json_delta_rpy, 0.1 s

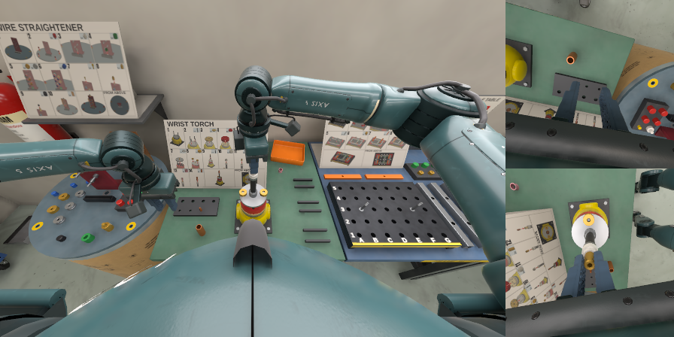R 415 -2 302, 1 1 -100, -99 -13 -1, 14. L 341 242 218, 0 0 -100, -1 100 0, 30. Base. Head 0 49. Camera 107 0 644, 66 0 -75, 0 -100 0

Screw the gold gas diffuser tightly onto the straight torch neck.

{"right": {"grip": 0.27}}
